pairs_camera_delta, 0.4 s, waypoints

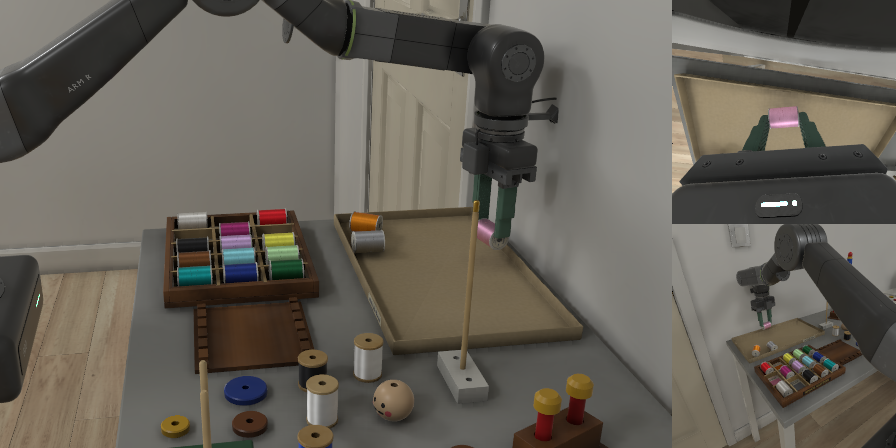R 213 -3 1096, -1 93 37, 39 35 -85, 42. Base. Camera 471, 1 -93 -38

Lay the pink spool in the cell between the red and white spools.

position x=-57 y=-32 z=+1 rotation rx=+0.1 ry=-11.4 rz=-4.5 grip=-3 | base forward=+0 left=+0 turn_left=+0.0
